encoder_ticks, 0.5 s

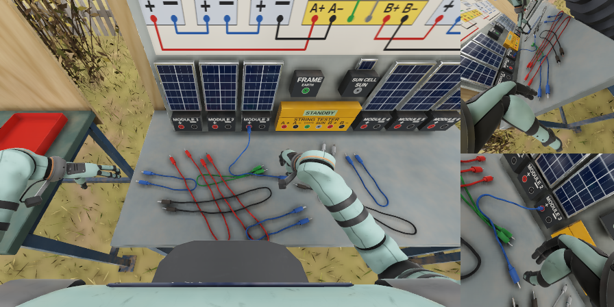R joints 7 26 -24 121 35 -95 51, 401 -189 74, 6 -11 -99, 98 20 4, 26, tips 13 20 105, 18 59 105, 3 58 106. L joints -6 48 12 102 108 -94 -41, 347 411 88, 12 6 -99, -42 91 0, 81, tips 13 10 103, 18 -89 104, 3 -90 105. Torso joints 390. Base. Head 0 54. Camera 71 1 632, 57 0 -82, 0 -100 0
2125,2347,1770,3429,2445,968,2625,26,13,20,105,18,59,105,3,58,106,1979,2592,2184,3211,3278,981,1586,81,13,10,103,18,-89,104,3,-90,105,390,0,0,2048,2047,2664

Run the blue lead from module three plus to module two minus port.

2115,2434,1787,3437,2534,1056,2520,26,13,20,105,18,59,105,3,58,106,2012,2613,2148,3183,3345,931,1523,62,13,-3,104,18,-76,105,3,-76,105,390,0,0,2048,2047,2663
